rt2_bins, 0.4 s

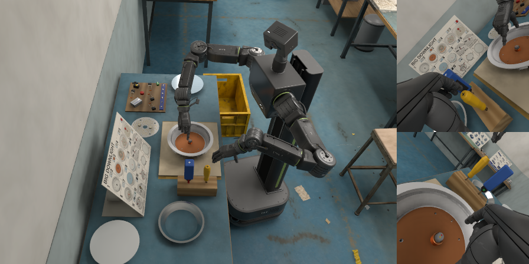R 510 17 106, 2 2 -100, 14 99 3, 61, tips 12 -11 103, 13 89 104, 5 36 62, -9 33 56, -18 33 50. L 419 333 238, 0 0 -100, -91 42 0, 81, tips 13 10 103, 18 -89 104, 3 -90 105, -11 -90 102, -24 -88 86. Base. Camera 847 1167 1410, -22 -64 -74, -96 28 5

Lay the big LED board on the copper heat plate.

0 154 102 130 128 129 68 63 128 128 128 128 128 128 128 128 128 128 128 128 128 128 128 128 128 128 128 128 128 0 128 128 128 128 128 128 128 128 128 128 128 128 128 128 128 128 128 128
